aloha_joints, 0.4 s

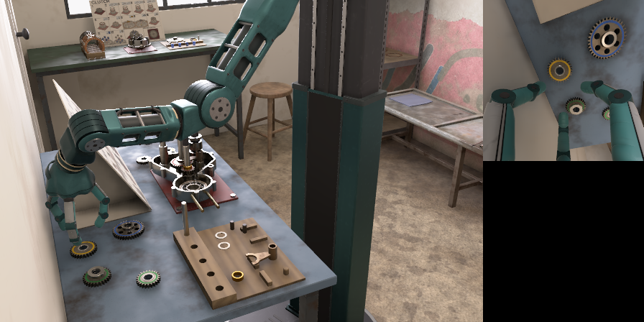R joints 8 34 65 -34 -77 -121, 590 -130 881, 0 0 -100, -42 91 0, 65, tips 0 -41 153, 35 20 153, -35 20 153. Torso joints 733. Base. Camera 933 766 1451, -61 -67 -43, -73 68 -3
[0.136, 0.598, 1.128, -0.591, -1.345, -2.115, 0.44, 0.000, -0.041, 0.153, 0.035, 0.020, 0.153, -0.035, 0.020, 0.153, 0.733, 0.000, 0.000, 0.000]

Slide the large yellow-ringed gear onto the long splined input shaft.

[0.189, 0.581, 1.097, -0.582, -1.282, -2.127, 0.44, 0.000, -0.041, 0.153, 0.035, 0.021, 0.153, -0.035, 0.020, 0.152, 0.733, 0.000, 0.000, 0.000]
